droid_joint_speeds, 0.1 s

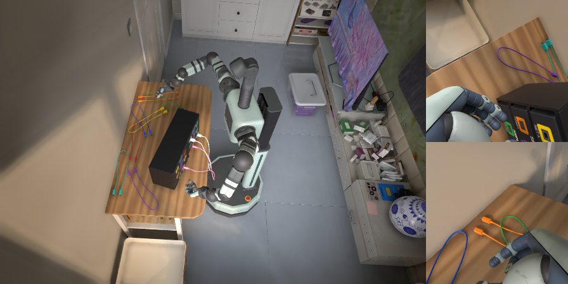R joints 43 86 124 107 37 29 25, 520 -447 125, 72 42 -55, 16 -87 -46, 13, tips 13 22 105, 13 57 105, 5 37 62, -8 34 55. L joints 155 37 -41 120 -43 -22 52, 417 305 219, 28 -94 -19, -43 -30 85, 24, tips 12 -21 104, 18 -58 106, 3 -57 105, -10 -58 102. Torso joints 713. Base. Camera 506 970 1658, -16 -53 -83, -98 21 5

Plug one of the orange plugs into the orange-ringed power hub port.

[0.16, -0.77, -0.27, -0.88, -0.40, 1.08, -0.84, 0.84, 0.000, 0.000, 0.000, 0.000, 0.000, 0.000, 0.000, 0.000, 0.000, 0.000, 0.000, 0.000, 0.01, 0.00, -0.01, 0.01, 0.00, 0.00, -0.01, 0.71, 0.000, 0.000, 0.000, 0.000, 0.000, 0.000, 0.000, 0.000, 0.000, 0.000, 0.000, 0.000, 0.000, 0.000, 0.000, 0.00]
